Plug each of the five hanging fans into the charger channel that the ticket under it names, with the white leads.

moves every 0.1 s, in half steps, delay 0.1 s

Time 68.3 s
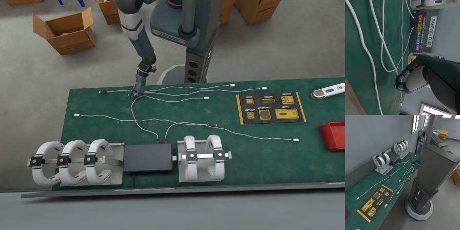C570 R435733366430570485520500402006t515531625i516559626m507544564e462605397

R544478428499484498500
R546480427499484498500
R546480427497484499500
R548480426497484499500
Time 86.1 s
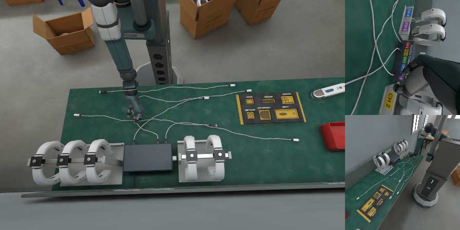C570 R439723325452570447574500433017t515525624i515569626m506544574e439598393

B456503460
B462502465
B468502473
R500500500 B474501478
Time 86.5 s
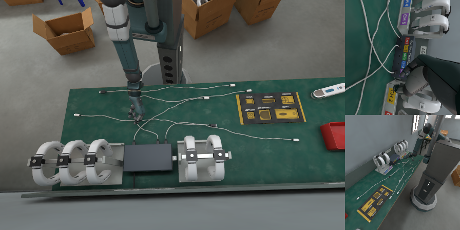C570 R440723325445570454564500423017t515525624i515569626m506544574e451598392

B480501485
R500498500 B487501491
R500498500 B494501495
hold
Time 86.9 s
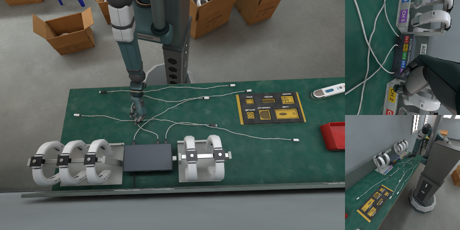C570 R442722324443570456561500420017t515525624i515569626m506544574e455598391

hold
hold
hold
hold
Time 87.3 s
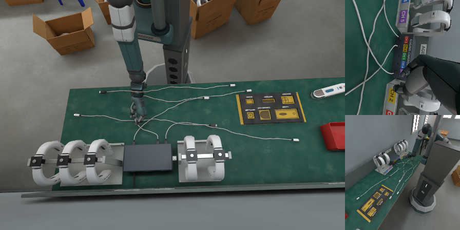C570 R442722324443570456561500420017t515525624i515569626m506544574e454598392

hold
hold
hold
R470502532500506500500t500499500i500501500 B500500500
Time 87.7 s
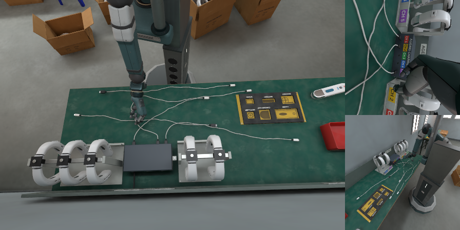C570 R441722324443570456560500420017t515525624i515569626m506544574e454598392

R439504567500514500500
R425506582500518500500
R424506580500520500500
R424508580500520500500
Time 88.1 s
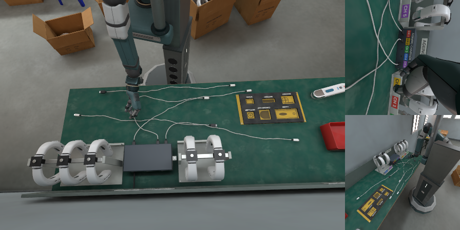C570 R430723337439570462552499415018t515524624i515570626m506544575e446597394

R422508581501520502500
R421506581501522502500
R421506581500524500500
R422506581500524500500
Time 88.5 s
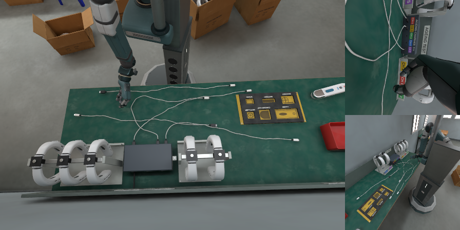C570 R414725354434570472539499408018t515524624i515570626m506544575e434597397

R424508580501524502500
R422508581501526502500
R425510576500526500500
R439524559500520500500
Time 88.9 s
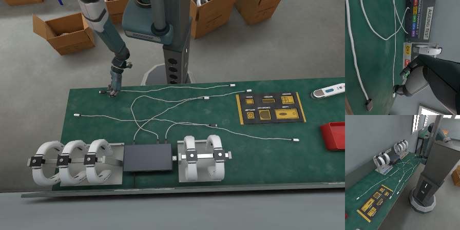C570 R398726371430570484521499402018t515524624i515570626m506544575e421599402

R457542538503514501500
R472552519
R483550505500504500500
R492532502
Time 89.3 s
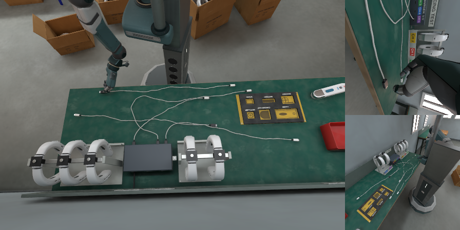C570 R390735378429569491513500401018t515524624i515570626m506544575e414609402

hold
R500500500
hold
R497500499
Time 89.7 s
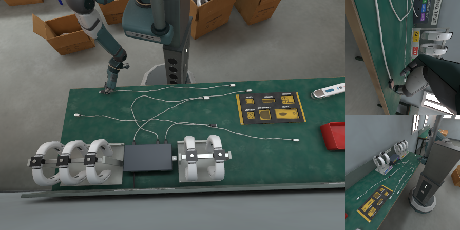C570 R390738378429570491512500401018t515524624i515570626m506544575e414611402

R491508499500502500500
R485516498
R480520498500504500500
R479520498
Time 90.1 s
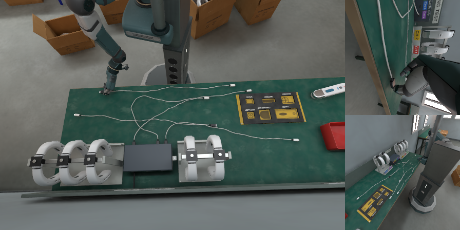C570 R387741378429570492511500401018t515524624i515570626m506544575e412614402

R483518499500502500500
R490516501500502500500
R496512499
R498510501
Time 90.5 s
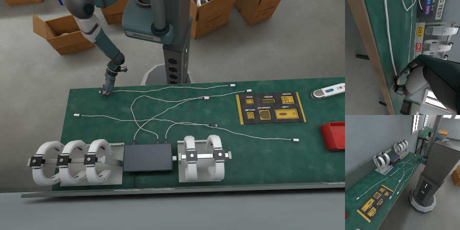C570 R384744378428570494509500400018t515524624i515570626m506544575e411617402

R500506500
hold
Rt500504500i500495500
hold
Rt501504500i500494500
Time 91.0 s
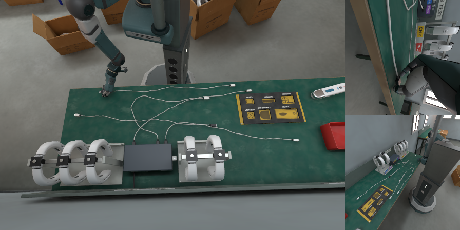C570 R384745378428569493509500400017t514525624i515569626m506544575e411618402

Rt501504500i501493499
Rt501504500i501493499
Ri501493500
Rt501504500
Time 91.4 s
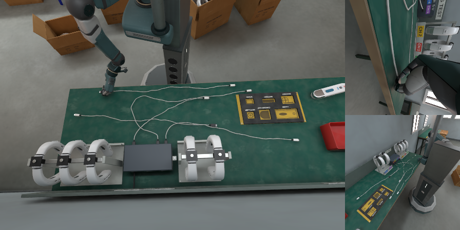C570 R384745378428569493509500400011t514528624i515564625m506544575e411618402

Rt501504500i501494500
Rt500504500i501492499
Ri501493498
Rt501510497i502486495m500500497
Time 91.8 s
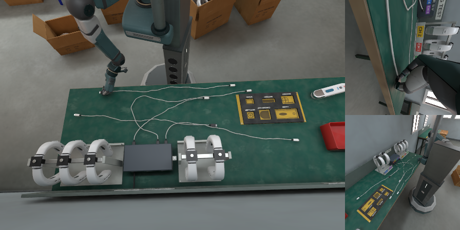C570 R384745378428569493509499400006t515531625i515561627m506544575e411618402

Rt502517494i504480492
Rt503520493i504480492m500500497
Ri504479492m500500497
Rm500500497
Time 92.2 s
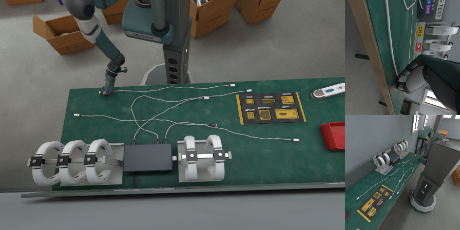C570 R384744377428569493509499400004t515532624i517560626m506544571e411617402

Rm500500497
Rm500500497
Rt502515495i501484494
Rt501505499i500494499m500500501
R503508503t500499500i500501500
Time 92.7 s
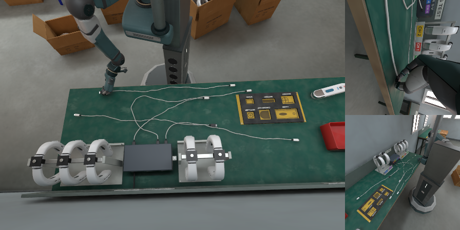C570 R384744377428569493509499400005t515532624i518560626m507544567e411617402

Rt500497500i500503500
Rt500497500i501504500
hold
Ri501504500
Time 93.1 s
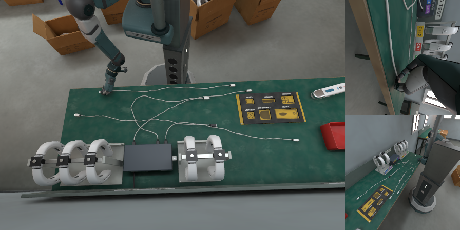C570 R384744378428569493509499400009t515529624i517561626m506544569e411618402

hold
Rt500501500i501505501
R503506501
R503508501t501506500i499498501m500499505
Ri499497500
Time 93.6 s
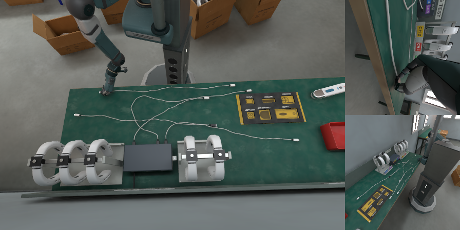C570 R384744378428569493509499400009t515529624i517563625m506544569e411618402

Rt500506500i499495500
Rt501505499i501495499
Rt502512496i502488496m500500498
Rt503519493i503481492m500500497
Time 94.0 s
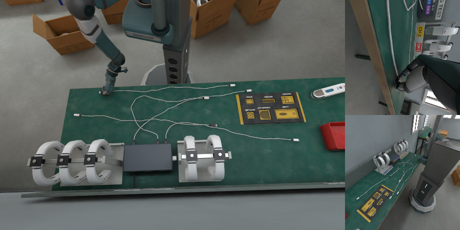C570 R384745378428569493509499400005t514532625i515561626m507543573e411618402

Rt503519493i504480492m500500497
Rt503520493i504479492m500500497
Rm500500497
Rm500500497
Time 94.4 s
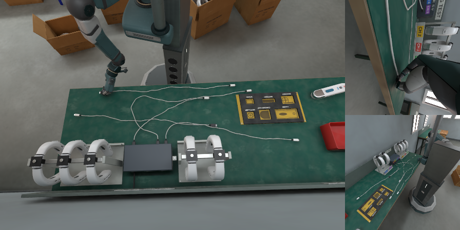C570 R384745377428569493509499400004t515534624i516561626m507543569e411618402

Rt502519493m500500497
R501504504
R501488504m500500497
R501468502
R507450496500498500500t503516495i502482493m500500497
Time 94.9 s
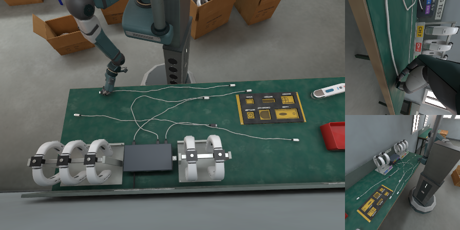C570 R384743378428569493509500400003t514534624i517561626m507543566e411614403

R517446486500494500500t503510497i500488496m500501498
R536456468500488500500t503508498i500490497
R556468451499482498500m500501499
R568476441499480498500m500501499
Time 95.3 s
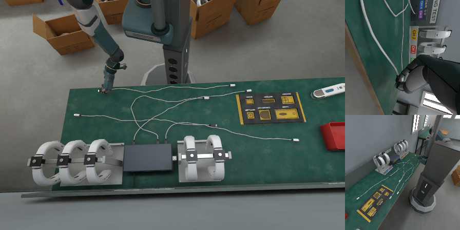C570 R388734374429569490513500401005t515533624i516561626m507544563e416606403

R573480438499478498500
R575482437497478499500
R575482437497480499500
R575482437499480498500
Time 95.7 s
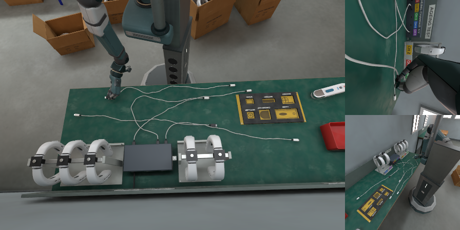C570 R403729361432570479528499404006t515532624i516560626m507545562e427601398

R574480435499480498500
R575480437499480498500
R571482440499482498500
R545488463
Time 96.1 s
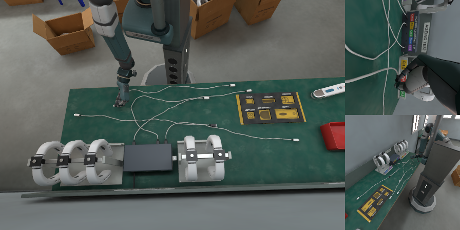C570 R420725346437571468543498410006t515532624i516560626m507545562e441597395

R519496486497496499500
Rt501510497i501490497
hold
hold
